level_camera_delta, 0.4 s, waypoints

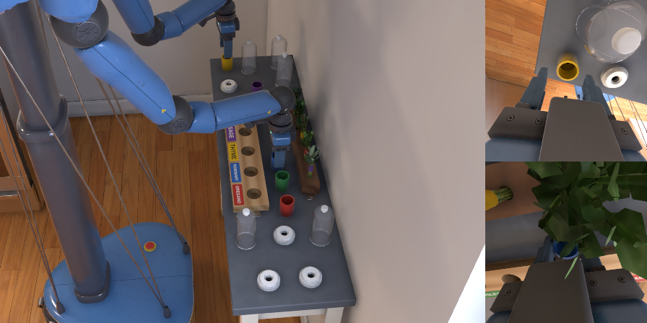R 108 1258 1278, 0 100 0, 10 0 -100, 39. L -56 1216 1784, 0 100 0, 22 0 -97, 58. Base. Camera 2147, 0 71 71, 100 0 0

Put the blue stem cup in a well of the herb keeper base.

R495479497500500500496 L500500500 B500500500
